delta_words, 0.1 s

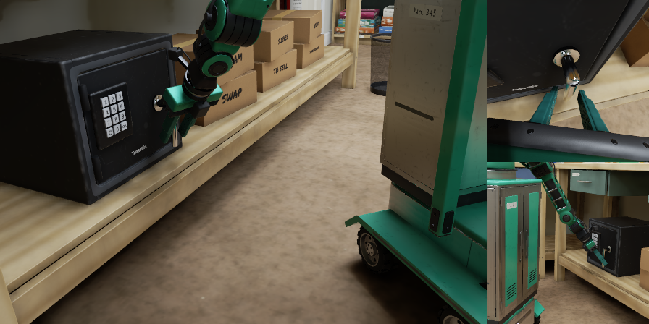R -182 384 1030, -43 78 46, 73 0 68, 43. Camera 678, -1 41 91, 100 3 0

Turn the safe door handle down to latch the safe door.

R right 13 up 22 near 13 open 37
